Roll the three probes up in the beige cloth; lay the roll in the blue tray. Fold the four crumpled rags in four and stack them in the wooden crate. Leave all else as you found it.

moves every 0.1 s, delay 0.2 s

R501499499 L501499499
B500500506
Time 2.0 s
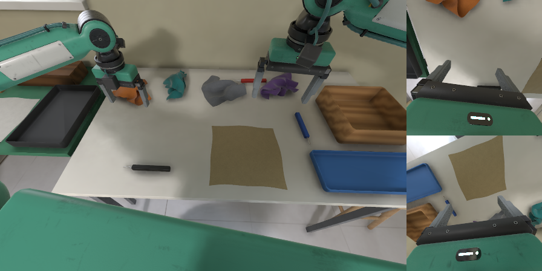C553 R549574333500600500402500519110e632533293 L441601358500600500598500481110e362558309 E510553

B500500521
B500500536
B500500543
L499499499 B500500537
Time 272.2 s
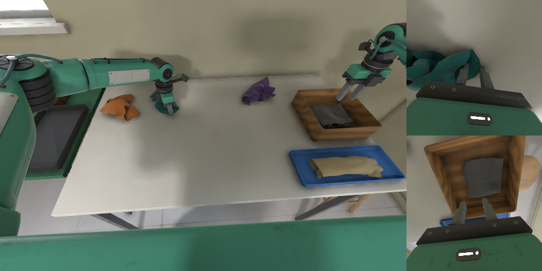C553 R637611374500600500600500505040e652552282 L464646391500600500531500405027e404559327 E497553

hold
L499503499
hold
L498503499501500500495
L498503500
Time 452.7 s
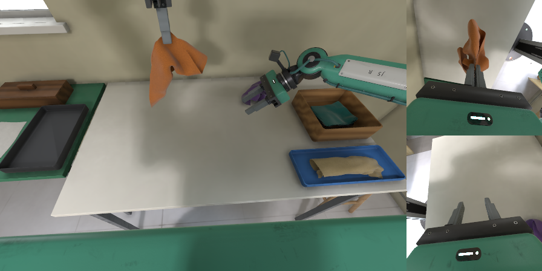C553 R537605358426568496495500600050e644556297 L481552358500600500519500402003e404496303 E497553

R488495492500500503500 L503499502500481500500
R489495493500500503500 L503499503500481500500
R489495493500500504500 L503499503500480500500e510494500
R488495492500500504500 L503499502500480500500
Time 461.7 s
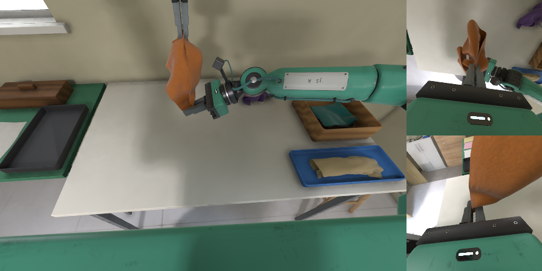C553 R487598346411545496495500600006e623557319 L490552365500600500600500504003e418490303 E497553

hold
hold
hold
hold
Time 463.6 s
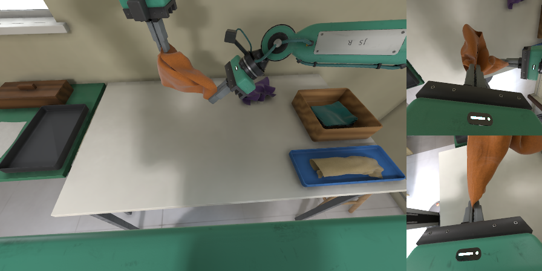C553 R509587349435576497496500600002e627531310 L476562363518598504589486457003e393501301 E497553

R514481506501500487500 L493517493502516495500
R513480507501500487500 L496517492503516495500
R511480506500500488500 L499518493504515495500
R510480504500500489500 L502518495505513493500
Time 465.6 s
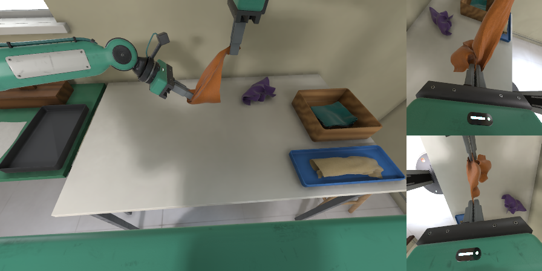C553 R520555356498600500496500600002e602498308 L497594356580560505509497400003e372550307 E497553

L503510498502503500500
hold
R502491500501500501500
hold
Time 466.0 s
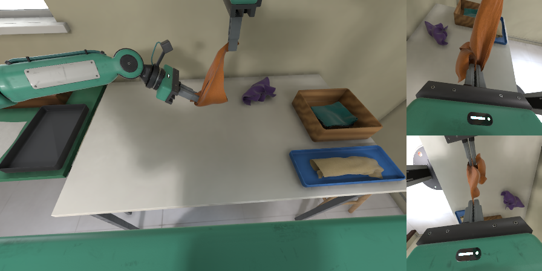C553 R520554356501600499496501600002e599496308 L499595356583556504505500400003e372556308 E497553

hold
R501492500
hold
hold
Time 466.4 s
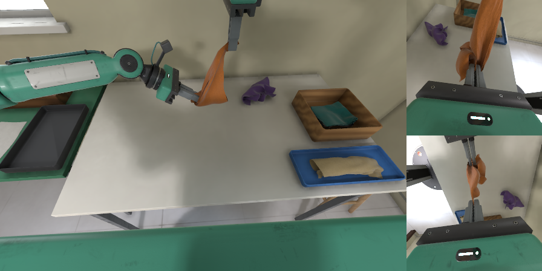C553 R520554356501600500496500600002e599496308 L499595356583556504505500400003e372556308 E497553

hold
L498508498500500503512
hold
hold
hold
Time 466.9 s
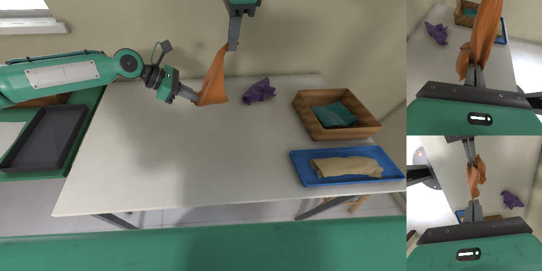C553 R520553356501600500496500600002e599496308 L499596355582557504506500400015e372556307 E497553

L501499499501501501515
hold
L499499499500500500505e500497500
L489498498
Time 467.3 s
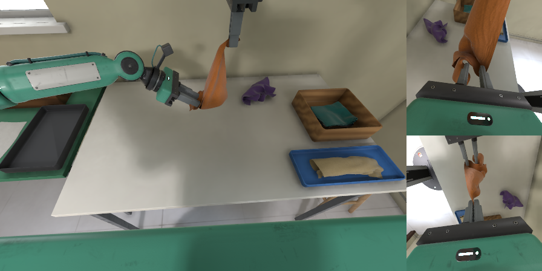C553 R520552357500600500496500600002e599496308 L499597355581558504505500400030e372556308 E497553

L478497497500500500505
L471496497
L472496497
L483497498
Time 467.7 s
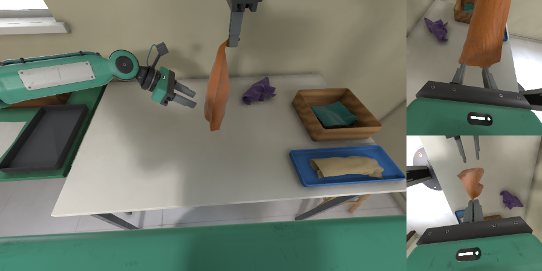C553 R520552356500600500496500600002e599496308 L493596355581558504505500400040e367556303 E497553

hold
L501499499
L501500499
hold
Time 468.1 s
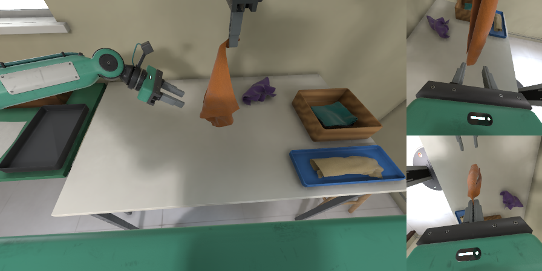C553 R520552357500600500496500600002e599496308 L487596355582558504505500400040e364557300 E497553

L500499499
hold
hold
hold
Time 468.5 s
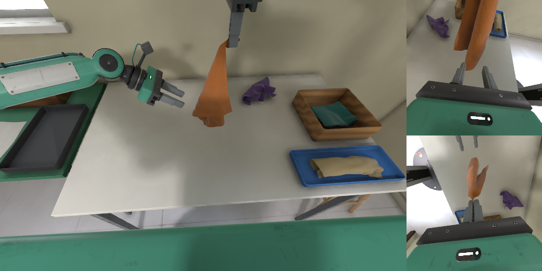C553 R520552357500600500496500600002e599496308 L486596355582558504505500400040e364557300 E497553

hold
hold
hold
hold
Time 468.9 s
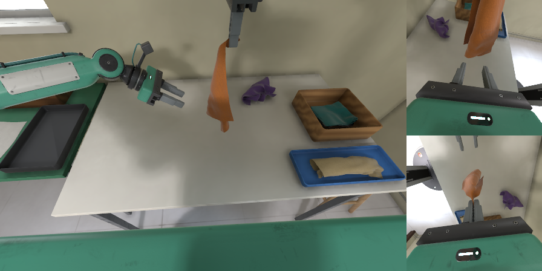C553 R520552357500600500496500600002e599496308 L486596355582558504505500400040e364557300 E497553

hold
hold
hold
hold
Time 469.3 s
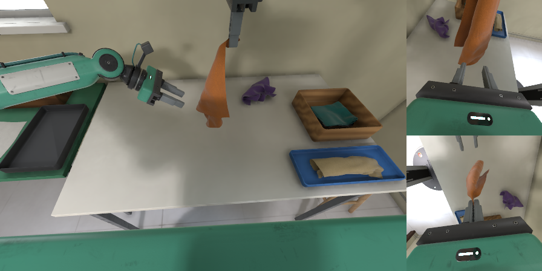C553 R520552357500600500496500600002e599496308 L486596355582558504505500400040e364557300 E497553

hold
hold
hold
hold
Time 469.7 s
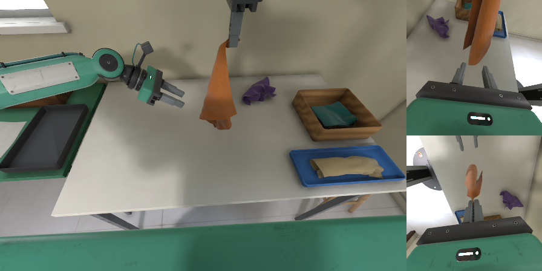C553 R520552357500600500496500600002e599496308 L486596355582558504505500400040e364557300 E497553

hold
hold
hold
hold
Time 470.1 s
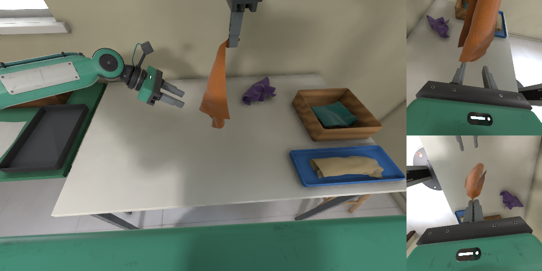C553 R520552357500600500496500600002e599496308 L486596355582558504505500400040e364557300 E497553

hold
hold
hold
hold
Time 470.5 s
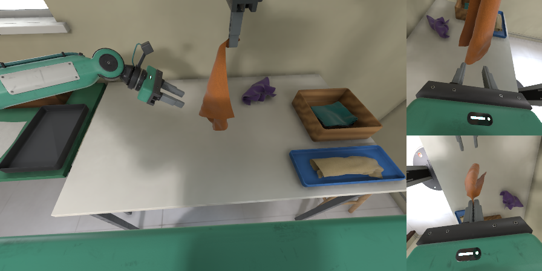C553 R520552357500600500496500600002e599496308 L486596355582558504505500400040e364557300 E497553

hold
hold
hold
hold
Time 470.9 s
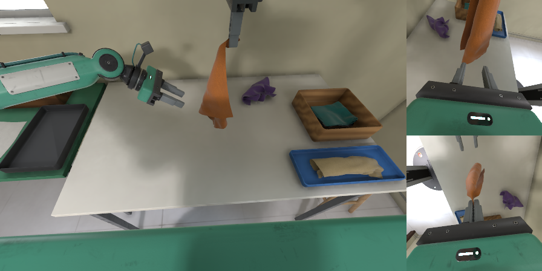C553 R520552357500600500496500600002e599496308 L486596355582558504505500400040e364557300 E497553

hold
hold
hold
hold
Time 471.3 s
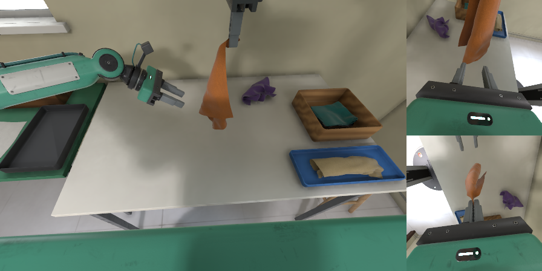C553 R520552357500600500496500600002e599496308 L486596355582558504505500400040e364557300 E497553

hold
hold
hold
hold
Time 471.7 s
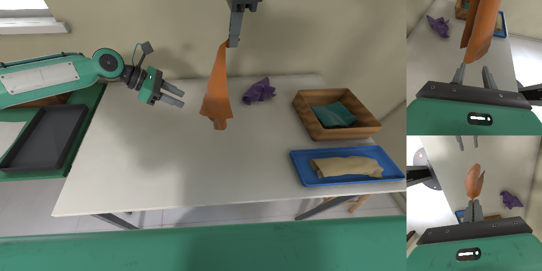C553 R520552357500600500496500600002e599496308 L486596355582558504505500400040e364557300 E497553

hold
hold
hold
hold
